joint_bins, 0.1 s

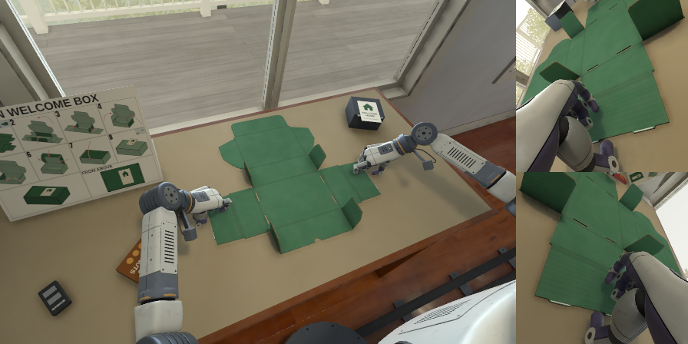R joints 38 51 -42 83 97 -66 -63, 550 -271 12, 3 9 -100, 28 95 10, 27, tips 16 18 107, 17 77 107, 6 44 74, -10 41 66, -22 39 60. L joints 36 43 -31 77 89 -77 -67, 565 272 12, 2 -9 -100, -23 97 -9, 28, tips 16 -17 107, 16 -76 108, 6 -44 74, -10 -40 66, -22 -39 60. Torso joints 659. Base. Camera 179 353 775, 52 -28 -80, -37 -92 9

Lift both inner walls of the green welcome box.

128 127 127 127 128 128 128 73 128 128 128 128 128 128 128 128 128 128 128 128 128 128 128 128 127 127 128 127 129 128 73 128 128 128 128 128 128 128 128 128 128 128 128 128 128 128 128 128 128 128
